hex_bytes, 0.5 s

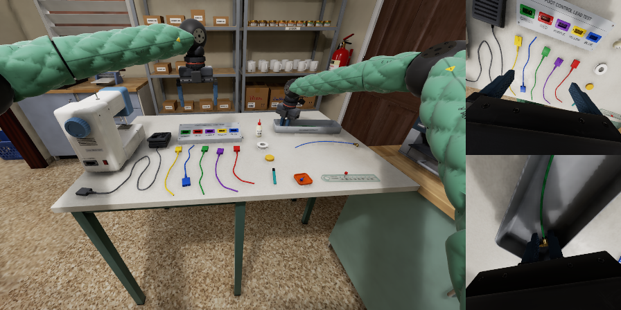R 270 417 905, -6 99 10, 69 11 -72, 18. L -125 211 682, 0 100 0, 99 0 16, 110. Camera 1256, 0 55 84, 100 0 0

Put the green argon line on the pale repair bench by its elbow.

7F27F87F6800800800FFB800800800800800800000
